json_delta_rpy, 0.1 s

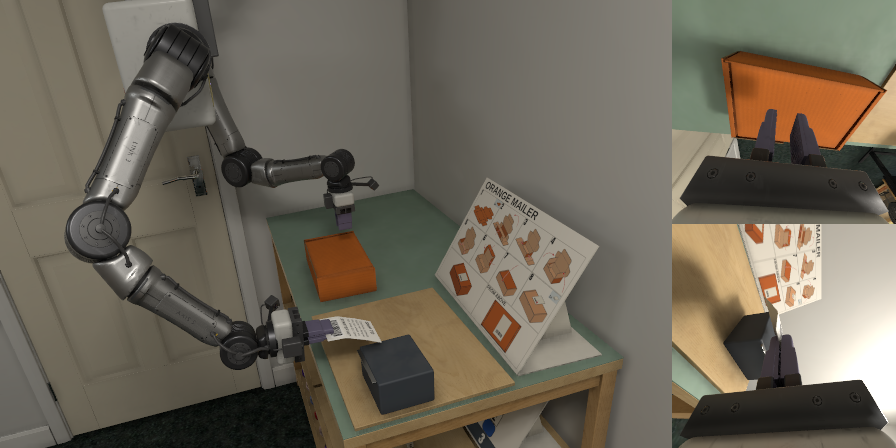R 223 -500 130, 100 1 -7, 7 0 100, 0. L 379 -56 146, 0 0 -100, -4 -100 0, 20. Base. Camera 106 -1311 727, 18 89 -41, 97 -24 -10

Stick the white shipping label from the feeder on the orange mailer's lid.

{"right": {"position": {"x": 3.5, "y": 23.3, "z": 2.9}}}
